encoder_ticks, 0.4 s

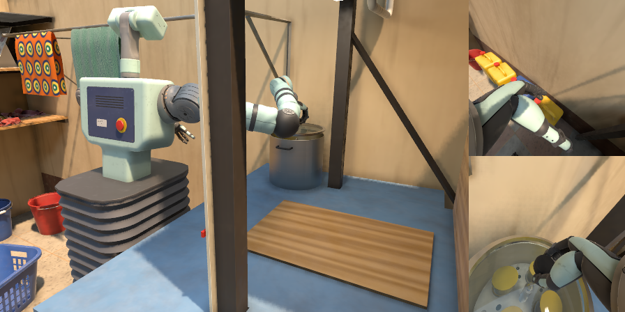R joints 40 71 -15 105 75 -97 112, 567 -405 1031, 29 23 -93, 69 -72 5, 24, tips 14 20 104, 19 61 106, 5 54 105. L joints 25 11 -30 132 49 -144 172, 435 80 929, 44 -57 -70, -47 -81 36, 81, tips 13 10 103, 18 -89 104, 3 -90 105. Torso joints 246. Base. Camera -763 -905 1298, 82 50 -29, 52 -85 -2
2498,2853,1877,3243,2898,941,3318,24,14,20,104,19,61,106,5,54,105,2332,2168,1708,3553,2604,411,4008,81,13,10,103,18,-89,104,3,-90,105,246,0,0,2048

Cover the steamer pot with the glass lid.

2470,2841,1873,3246,2861,971,3313,9,15,44,96,18,43,100,5,47,102,2331,2169,1708,3554,2604,412,4008,81,13,10,103,18,-89,104,3,-90,105,246,0,0,2048
